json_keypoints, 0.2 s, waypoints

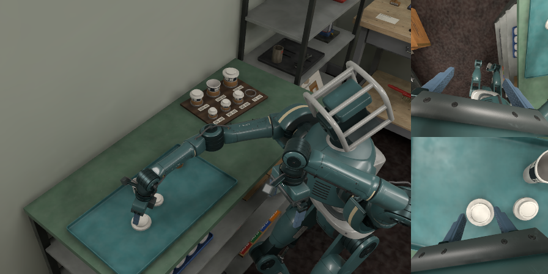R 668 -260 53, 16 -15 -98, -67 -75 0, 63. L 378 176 428, 0 0 -100, 0 -100 0, 110. Base. Camera 952 791 1422, -34 -65 -67, -90 44 2
{"right": {"points": [648.3, -242.7, 170.1, 695.2, -229.4, 53.0, 640.1, -290.9, 53.0]}, "left": {"points": [377.4, 175.7, 548.2, 377.6, 110.7, 428.2, 377.6, 240.7, 428.2]}, "base": [0.0, 0.0, 0.000]}

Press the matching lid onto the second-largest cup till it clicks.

{"right": {"points": [648.2, -242.6, 168.2, 695.5, -229.2, 51.2, 640.5, -290.8, 51.1]}, "left": {"points": [377.3, 175.9, 548.2, 377.5, 110.8, 428.2, 377.4, 240.8, 428.2]}, "base": [0.1, 0.0, 0.000]}
